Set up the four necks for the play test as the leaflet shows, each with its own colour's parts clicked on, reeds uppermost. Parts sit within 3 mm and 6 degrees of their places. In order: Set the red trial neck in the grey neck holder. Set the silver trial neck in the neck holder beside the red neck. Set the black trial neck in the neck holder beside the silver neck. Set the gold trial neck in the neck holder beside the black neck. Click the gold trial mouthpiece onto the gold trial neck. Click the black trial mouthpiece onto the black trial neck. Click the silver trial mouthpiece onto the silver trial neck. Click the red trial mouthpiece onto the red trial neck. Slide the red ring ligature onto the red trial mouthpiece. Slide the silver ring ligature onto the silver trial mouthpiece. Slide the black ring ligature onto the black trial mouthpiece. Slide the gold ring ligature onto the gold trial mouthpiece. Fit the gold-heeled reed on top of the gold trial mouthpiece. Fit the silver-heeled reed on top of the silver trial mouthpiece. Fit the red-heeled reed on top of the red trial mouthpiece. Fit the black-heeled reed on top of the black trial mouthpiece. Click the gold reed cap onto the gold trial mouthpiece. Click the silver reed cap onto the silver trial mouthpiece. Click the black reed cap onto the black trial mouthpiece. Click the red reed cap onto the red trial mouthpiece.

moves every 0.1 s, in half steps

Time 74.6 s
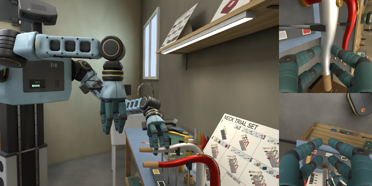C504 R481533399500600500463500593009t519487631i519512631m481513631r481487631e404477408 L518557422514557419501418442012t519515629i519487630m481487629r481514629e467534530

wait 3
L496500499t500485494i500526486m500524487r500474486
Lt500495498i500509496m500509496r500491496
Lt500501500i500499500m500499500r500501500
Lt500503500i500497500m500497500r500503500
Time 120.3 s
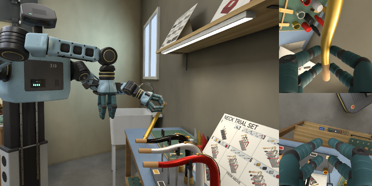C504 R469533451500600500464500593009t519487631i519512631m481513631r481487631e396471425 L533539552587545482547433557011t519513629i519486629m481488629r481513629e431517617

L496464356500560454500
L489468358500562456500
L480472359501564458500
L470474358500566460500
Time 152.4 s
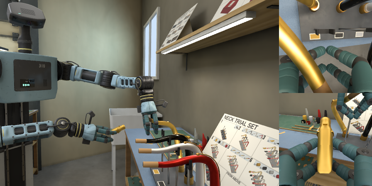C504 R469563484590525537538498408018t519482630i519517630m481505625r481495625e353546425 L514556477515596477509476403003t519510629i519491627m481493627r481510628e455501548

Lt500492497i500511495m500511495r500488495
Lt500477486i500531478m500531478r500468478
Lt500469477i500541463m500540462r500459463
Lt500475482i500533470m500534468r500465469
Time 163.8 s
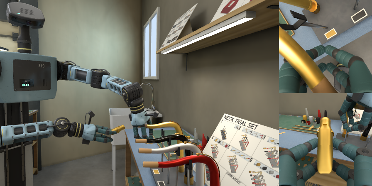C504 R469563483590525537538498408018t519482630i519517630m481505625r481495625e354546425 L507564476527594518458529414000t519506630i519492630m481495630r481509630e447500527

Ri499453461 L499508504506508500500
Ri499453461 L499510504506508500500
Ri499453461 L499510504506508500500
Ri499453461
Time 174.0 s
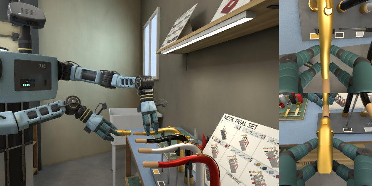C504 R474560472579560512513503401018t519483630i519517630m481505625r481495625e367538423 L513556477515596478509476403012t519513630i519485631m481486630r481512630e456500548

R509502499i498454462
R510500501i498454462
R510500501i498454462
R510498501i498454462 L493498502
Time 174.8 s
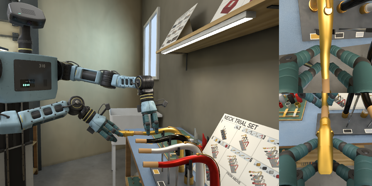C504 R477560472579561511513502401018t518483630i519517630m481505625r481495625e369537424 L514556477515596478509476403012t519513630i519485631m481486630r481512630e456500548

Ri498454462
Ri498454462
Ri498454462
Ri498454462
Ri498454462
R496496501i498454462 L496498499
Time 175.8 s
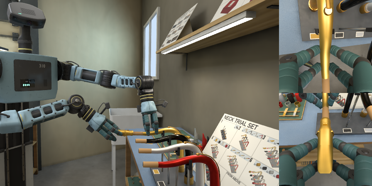C504 R476559472578562511512502401018t519483630i519517630m481505625r481495625e370537425 L513556477515596478509476403012t519513630i519485631m481486630r481513630e455500548

R508498502i498454462 L494498500
R508500501i498454462
Ri498453462
R500498500i498453462
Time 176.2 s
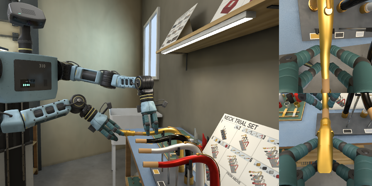C504 R478559472578562510512502401018t519483630i519517630m481505625r481495625e371537426 L513556477515596478509476403012t519513630i519485631m481486630r481512630e455501548

Ri498454462
Ri498454462
Ri498454462
Ri498454462
Ri498454462
R496496501i498454462
Ri498454462
Ri498453462
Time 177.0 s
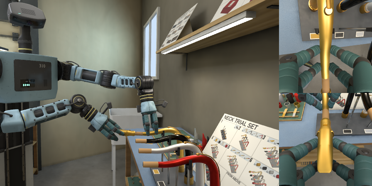C504 R478559472578562510512502401018t519483630i519517630m481505625r481495625e371537426 L513556477515596478509477403012t519513630i519485631m481486630r481512630e455501548

Ri498453462
Ri498454462
Ri498454462
Ri498454462
R500498500i498453462
R506498500i498453462 L492498499
R510498501i498454462
R514498502i498454462 L490498499
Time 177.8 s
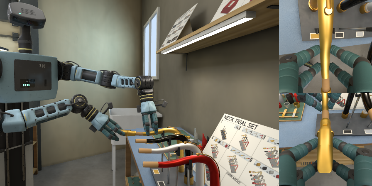C504 R479559472578562510512502401018t519483630i519517630m481505625r481495625e372536426 L513556477516596478509476403012t519513630i519485631m481486630r481512630e456501548

R518498504i498454462 L488498498
R524498504i498454462 L484498497
R522498503i498453462 L484498497
R518496502i498453462 L482498496
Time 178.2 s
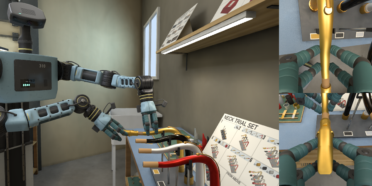C504 R482559473578562510512502401018t518483630i519517630m481505625r481495625e374536428 L513556477516596478509476403012t519513630i519485631m481486630r481512630e456501549

R518498502t500534480i500454464 L480498496t500470482m500542468
R518496502 L480498496
R516496503 L478498495
R514496502
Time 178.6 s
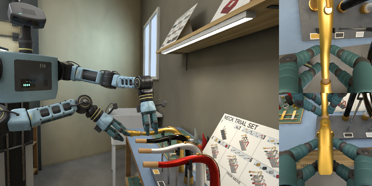C504 R484560473578562510512502401018t517483630i519517630m481505625r481495625e375535429 L513556477516596478509476403012t519513630i519485631m481486630r481512630e456501550

R516496503
hold
hold
hold
R504498501t501522490i500467482m500479486r500521486 L489498496t499481490i500530483m500528484r500472483
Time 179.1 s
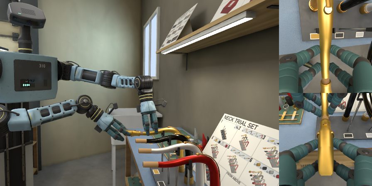C504 R484560473578562510512502401018t517483629i519518630m481505625r481495625e375535429 L513556477516596478509476403012t519513630i519485631m481486630r481513630e456501549

R496496501t500504499i500494498m500496498r500504498 L497498497t500497499i500506498m500505498r500495498
R494496500t500498500i500502500m500502500r500498500 L499498497t500502500i500498500m500498500r500502500
R490498499t500496500i500503500m500503500r500496500 L496494499t500504500i500496500m500496500r500504500
R470496497t500493501i500505500m500510502r500490502 L492478504t500507500i500493500m500493500r500508500
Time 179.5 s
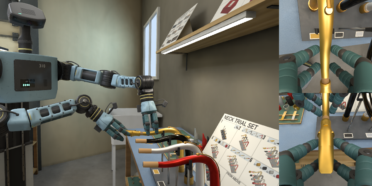C504 R484559473578562510512502401024t517481630i519521630m481507626r481493626e375536429 L513556477515596478509476403017t519516630i519483631m481483631r481515631e455500548

R444496492t501492501i500506500m500513503r500487503e467506471 L491456510t500508500i500493500m500493500r500509500
R418492488t501495501i500505500m500514504r500486504 L491428514t500505501i500495500r500506500
R404486486497498501500t501497500m500512503r500488503 L491410520i500498500m500497500
R405470474492492504500t501499500m500509502r500491502 L499412535
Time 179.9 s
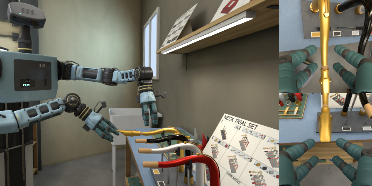C504 R470558471578562511513501401036t518474631i519526630m481522630r481478630e367537423 L512544479516596477509476403030t519523631i519477631m481477631r481523631e457497552

R417454457484482505500 L509426557t499500500
R429440427468468509500i500501501m500504501e464440411 L521452585
R437434402452454512500r500498501 L530474602
R439434384443442515500 L531488605
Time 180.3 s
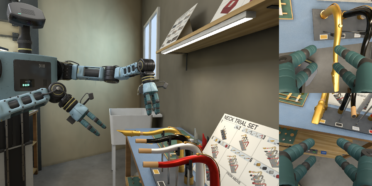C504 R458548458572568512532483407038t519474631i519527631m481526631r481473631e359530409 L516536493516596477509476403030t518523631i519477631m481477631r481523631e458493562

R442434374438436518500 L526494590
R449438370435434519500 L513496559
R459442367433434518500
R470448364431432518500
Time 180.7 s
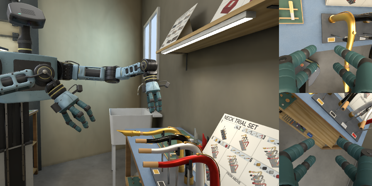C504 R450538436560579509566457438038t519474631i519528631m481527631r481473631e351513396 L519535503515596477509476403030t518523631i519477631m481477631r481523631e457493570

R479452363431430518500 L497500501
R488456366431430520500
R498460369431432520500
R508464372431432520500
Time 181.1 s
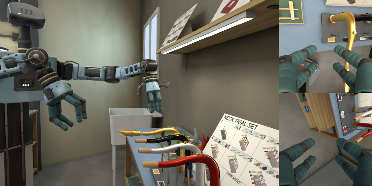C504 R448531413550587498586450491038t519474631i519528631m481527631r481473631e349503392 L519535503515596478509476403030t518523631i519477631m481477631r481523631e457493570

R516468373429432517500
R526474374429430517500
R538478376429432517500e538466506
R551486376429432517500
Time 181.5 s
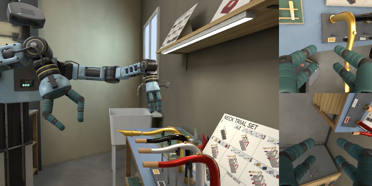C504 R453527391545588482583466544038t519474631i519528631m481527631r481473631e353498393 L519535503515596478509476403030t518523631i519477631m481477631r481523631e457493570

R559490380429432517500
R558492391436438515500
R550494409443448513500
R532496441462468507500
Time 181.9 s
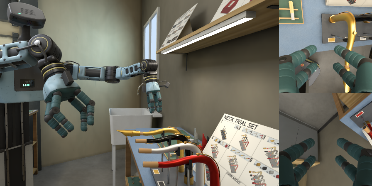C504 R463526373546583468563495578038t519474631i519528631m481527631r481473631e361494395 L519535503515596478509476403030t518523631i519477631m481477631r481523631e457493570

R514496471480484504500
hold
hold
hold
hold
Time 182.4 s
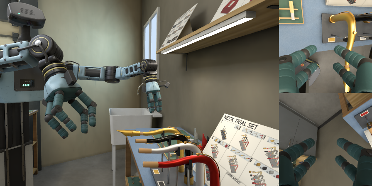C504 R465526370546582465559500581038t519474631i519528631m481527631r481473631e363494396 L519535503515596478509476403030t518523631i519477631m481477631r481523631e457493570

hold
R499500502 L499498502
L499500502
hold
hold
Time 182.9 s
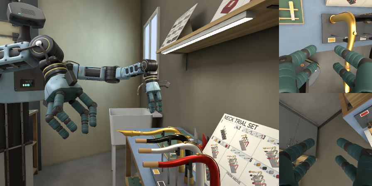C504 R465526370546582465559500580038t519474631i519528631m481527631r481473631e363494396 L519536503515596478509476403030t518523631i519477631m481477631r481523631e457493570

L497498501
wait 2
B501501503
B505505510
B511510522
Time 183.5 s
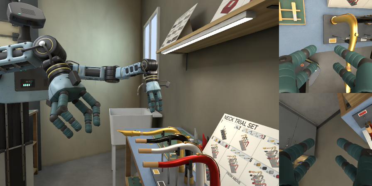C504 R468526372547581466558500582038t519474631i519528631m481527631r481473631e366494396 L520535506516596478511476403030t518523631i519477631m481477631r481523631e458493571

B517516534
B522521545
B527526555
B530530563
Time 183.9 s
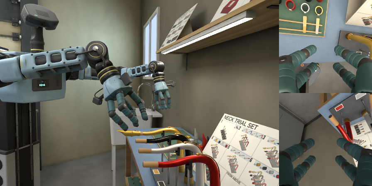C504 R497526391551582472548500588038t519474631i519528631m481527631r481473631e393494404 L533535530518596480522476405030t518523631i519477631m481477631r481523631e462493588

B533534570
B535536575
B537538579
B538539580
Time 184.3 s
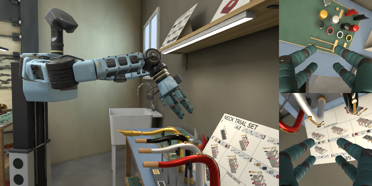C504 R545526441556582486525500597038t519474631i519528631m481527631r481473631e436494423 L546535584523596485545476414030t518523631i519477631m481477631r481523631e464493619

B537539580
R497498503501500498500 B536537578
R493496502 B534535574
B532532568
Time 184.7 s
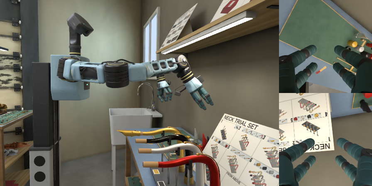C504 R578526496558581499503500600038t519474631i519528631m481527631r481473631e476494454 L547536636525596490563476426030t518523631i519477631m481477631r481523631e458493651

B529529560
B525524551
B520519541
B515514531
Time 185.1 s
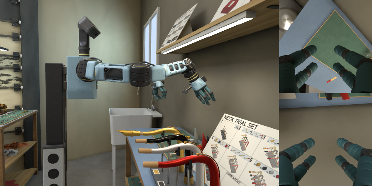C504 R591526531558581506489500599038t519474631i519528631m481527631r481473631e499494479 L542536665526596493572476435030t518523631i519477631m481477631r481523631e450493672

B509509519
hold
hold
hold
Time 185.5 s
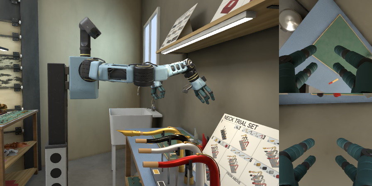C504 R593526539558581508486500599038t519474631i519528631m481527631r481473631e503494485 L539535672527596495574476437030t518523631i519477631m481477631r481523631e448493676

hold
hold
hold
hold
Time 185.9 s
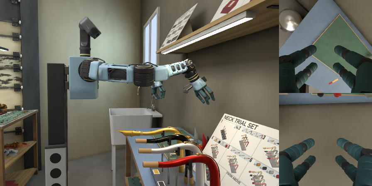C504 R594526539558581508486500599038t519474631i519528631m481527631r481473631e503494486 L540536672526596495574476437030t518523631i519477631m481477631r481523631e449493676

hold
hold
hold
hold
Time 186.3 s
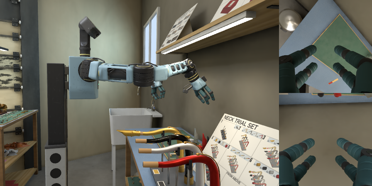C504 R593526538558581508486500599038t519474631i519528631m481527631r481473631e503494485 L539535671527596495574476437030t518523631i519477631m481477631r481523631e448493676

hold
R493536483500502500500
R489578469500504500500
R489620469
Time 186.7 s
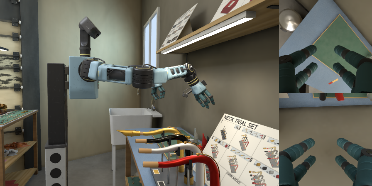C504 R593534536558581507487500599038t519474631i519528631m481527631r481473631e502496483 L539535672527596495574476437030t518523631i519477631m481477631r481523631e448493676

R493642481500502500500
R496654494
R496656501
R495646503
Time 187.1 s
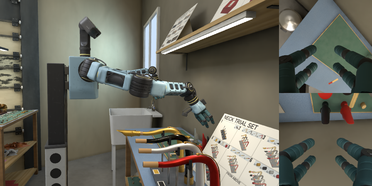C504 R593560534558581507488500599038t519474631i519528631m481527631r481473631e500506483 L540535672526596495574476437030t518523631i519477631m481477631r481523631e449493676

R496628501e498544531
R496586499
R496542499
hold
